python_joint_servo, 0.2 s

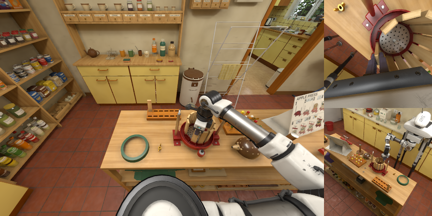R joints 92 92 -85 125 -85 93 -27, 584 -191 167, 0 0 -100, 87 -49 0, 9. Torso joints 671. Base. Head 0 44. Camera 252 0 666, 72 0 -69, 0 -100 0
arm.servo_j([1.600, 1.611, -1.482, 2.179, -1.485, 1.621, -0.478])
arm.gripper.move(0.009)
torso.move(0.671)
base.move(0.000, 0.000, 0.000)
head.move(0.000, 0.768)

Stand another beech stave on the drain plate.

arm.servo_j([1.599, 1.610, -1.484, 2.179, -1.487, 1.619, -0.478])
arm.gripper.move(0.024)
